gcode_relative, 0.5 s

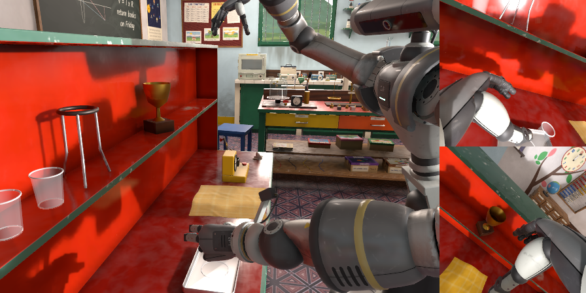R 584 -173 1343, 0 0 -100, 100 0 0, 81, tips 13 -10 103, 18 89 104, 3 90 105, -11 90 102, -24 88 86. L 553 273 941, 23 -86 -46, -97 -26 0, 60, tips 13 -3 104, 20 -75 105, 5 -76 105, -8 -34 55, -18 -33 49. Camera 438 846 1291, 17 -94 -28, -98 -17 0

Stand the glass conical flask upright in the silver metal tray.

T1 G91 G1 X0.0 Y0.1 Z0.0
T2 G91 G1 X-0.8 Y7.3 Z6.3 A0.0 B0.0 C0.0 S60.0
